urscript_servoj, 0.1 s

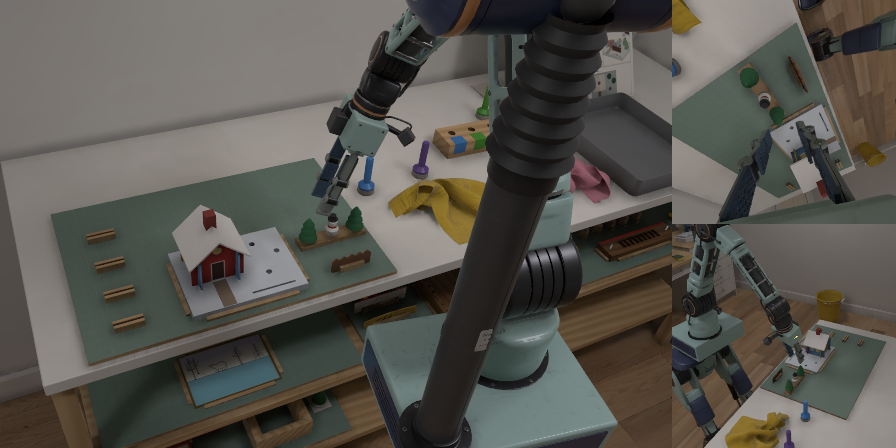R joints -3 20 3 120 29 43 -100, 430 135 136, -2 35 -94, -99 9 6, 44. Torso joints 342. Base. Camera -451 427 884, 71 -26 -66, -27 -96 8
servoj([-0.0474, 0.3535, 0.0514, 2.0862, 0.5051, 0.7590, -1.7518])
rq_move(173)
set_torso([0.342])
set_base([0.000, 0.000, 0.0000])

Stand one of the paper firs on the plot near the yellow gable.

servoj([0.0074, 0.3950, 0.0606, 2.1163, 0.6148, 0.7097, -1.9874])
